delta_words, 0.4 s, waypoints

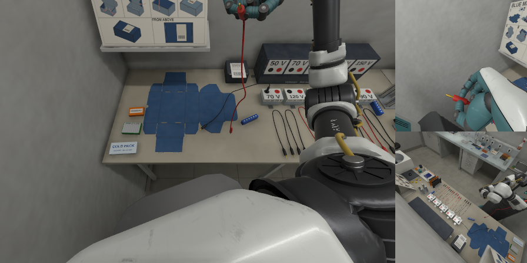R 69 151 307, -46 43 -78, -85 5 53, 0, tips 18 34 107, 19 54 109, 7 45 62, -10 44 55, -22 42 50. Base. Head -20 60. Camera 700, 0 87 49, 100 0 0

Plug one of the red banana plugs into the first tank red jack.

R up 8 close 1t502514493i504484489m500500500r500500500l501501500 B500500500
